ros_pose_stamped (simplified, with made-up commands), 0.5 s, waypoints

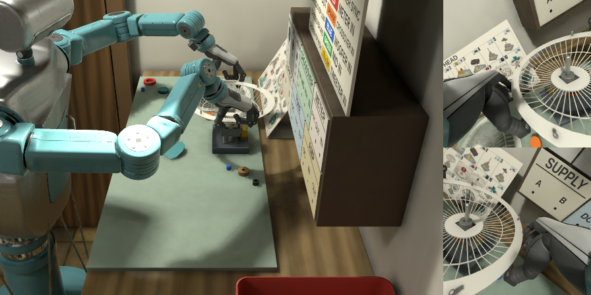R 626 86 943, -1 20 -98, 100 10 1, 40, tips 15 10 115, 15 85 116, 6 44 74. L 602 333 941, 2 -22 -98, -99 -11 0, 40, tips 15 -9 115, 15 -84 117, 6 -44 74. Base. Camera 573 -1144 1671, 1 84 -54, 100 -1 1
right_pose: {position: {x: 0.6264, y: 0.0858, z: 0.9429}, orientation: {x: -0.668, y: -0.738, z: -0.070, w: 0.072}}
right_gripper: {position: 0.0397}
right_thumb: {thumb_x: 0.0151, thumb_y: 0.0095, thumb_z: 0.1150}
right_index: {index_x: 0.0152, index_y: 0.0848, index_z: 0.1165}
right_middle: {middle_x: 0.0060, middle_y: 0.0436, middle_z: 0.0744}
left_pose: {position: {x: 0.6018, y: 0.3327, z: 0.9407}, orientation: {x: 0.740, y: -0.664, z: 0.082, w: 0.073}}
left_gripper: {position: 0.0397}
left_thumb: {thumb_x: 0.0153, thumb_y: -0.0093, thumb_z: 0.1155}
left_index: {index_x: 0.0149, index_y: -0.0843, index_z: 0.1171}
left_middle: {middle_x: 0.0064, middle_y: -0.0438, middle_z: 0.0737}
base: {forward: 0.0000, left: 0.0000, turn_left: 0.000}

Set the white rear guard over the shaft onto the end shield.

right_pose: {position: {x: 0.6259, y: 0.0861, z: 0.9414}, orientation: {x: -0.668, y: -0.738, z: -0.069, w: 0.072}}
right_gripper: {position: 0.0393}
right_thumb: {thumb_x: 0.0167, thumb_y: 0.0099, thumb_z: 0.1153}
right_index: {index_x: 0.0158, index_y: 0.0845, index_z: 0.1167}
right_middle: {middle_x: 0.0060, middle_y: 0.0436, middle_z: 0.0743}
left_pose: {position: {x: 0.6012, y: 0.3317, z: 0.9392}, orientation: {x: 0.739, y: -0.665, z: 0.082, w: 0.073}}
left_gripper: {position: 0.0391}
left_thumb: {thumb_x: 0.0148, thumb_y: -0.0093, thumb_z: 0.1155}
left_index: {index_x: 0.0155, index_y: -0.0832, index_z: 0.1165}
left_middle: {middle_x: 0.0064, middle_y: -0.0438, middle_z: 0.0738}
base: {forward: 0.0000, left: -0.0001, turn_left: 0.000}
